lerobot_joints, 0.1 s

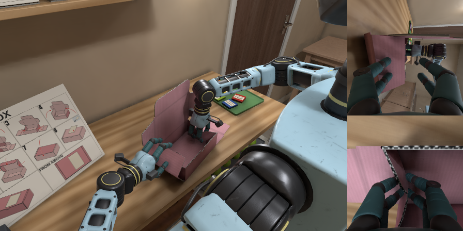R joints 73 35 -91 99 74 -82 -37, 451 -106 19, 1 0 -100, -22 98 0, 0, tips 18 -6 131, 19 7 130, -19 6 129, -19 -7 131. L joints 8 74 -36 121 144 -32 87, 402 124 124, 27 -92 -28, 6 -27 96, 55, tips 19 36 131, 19 -36 131, -19 -36 131, -19 36 131. Torso joints 753. Base. Camera 7 426 659, 59 -52 -61, -66 -75 1
{"right_j1.pos": 72.8, "right_j2.pos": 34.8, "right_j3.pos": -90.9, "right_j4.pos": 99.2, "right_j5.pos": 73.5, "right_j6.pos": -81.5, "right_j7.pos": -36.8, "right_grip.pos": 0, "right_thumb_x.pos": 17.6, "right_thumb_y.pos": -6.1, "right_thumb_z.pos": 130.6, "right_index_x.pos": 18.6, "right_index_y.pos": 7.2, "right_index_z.pos": 130.4, "right_middle_x.pos": -18.6, "right_middle_y.pos": 6.0, "right_middle_z.pos": 129.2, "right_ring_x.pos": -18.6, "right_ring_y.pos": -7.4, "right_ring_z.pos": 130.7, "left_j1.pos": 8.3, "left_j2.pos": 74.4, "left_j3.pos": -36.5, "left_j4.pos": 120.6, "left_j5.pos": 144.1, "left_j6.pos": -32.2, "left_j7.pos": 87.2, "left_grip.pos": 49, "left_thumb_x.pos": 18.6, "left_thumb_y.pos": 35.7, "left_thumb_z.pos": 130.9, "left_index_x.pos": 18.6, "left_index_y.pos": -35.7, "left_index_z.pos": 131.3, "left_middle_x.pos": -18.6, "left_middle_y.pos": -36.0, "left_middle_z.pos": 131.1, "left_ring_x.pos": -18.6, "left_ring_y.pos": 35.8, "left_ring_z.pos": 131.2, "t1.pos": 753.2, "forward.pos": 0.0, "left.pos": 0.0, "turn_left.pos": 0.0}

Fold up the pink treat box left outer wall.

{"right_j1.pos": 72.1, "right_j2.pos": 34.4, "right_j3.pos": -91.3, "right_j4.pos": 98.1, "right_j5.pos": 73.5, "right_j6.pos": -81.0, "right_j7.pos": -37.5, "right_grip.pos": 0, "right_thumb_x.pos": 18.5, "right_thumb_y.pos": 7.5, "right_thumb_z.pos": 123.9, "right_index_x.pos": 18.6, "right_index_y.pos": -13.3, "right_index_z.pos": 118.9, "right_middle_x.pos": -18.6, "right_middle_y.pos": -12.8, "right_middle_z.pos": 119.2, "right_ring_x.pos": -18.6, "right_ring_y.pos": 15.5, "right_ring_z.pos": 118.7, "left_j1.pos": 7.6, "left_j2.pos": 69.7, "left_j3.pos": -36.4, "left_j4.pos": 120.1, "left_j5.pos": 145.0, "left_j6.pos": -30.7, "left_j7.pos": 84.9, "left_grip.pos": 49, "left_thumb_x.pos": 18.6, "left_thumb_y.pos": 35.8, "left_thumb_z.pos": 130.9, "left_index_x.pos": 18.6, "left_index_y.pos": -35.2, "left_index_z.pos": 131.2, "left_middle_x.pos": -18.6, "left_middle_y.pos": -34.5, "left_middle_z.pos": 131.2, "left_ring_x.pos": -18.6, "left_ring_y.pos": 36.1, "left_ring_z.pos": 131.2, "t1.pos": 752.5, "forward.pos": 0.0, "left.pos": 0.0, "turn_left.pos": 0.0}
